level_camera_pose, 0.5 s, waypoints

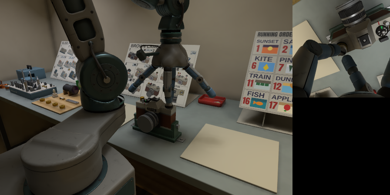R 68 202 551, 0 100 0, 26 0 96, 10, tips 0 -14 158, 124 0 138, 0 15 158, -124 0 138. Base. Camera 350, -1 35 94, 100 3 0
R517551388500600500526500596010t500500500i500500500m500500500r500500500 B500500500

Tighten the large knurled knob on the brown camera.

R517551388501600500495500600010i499500501
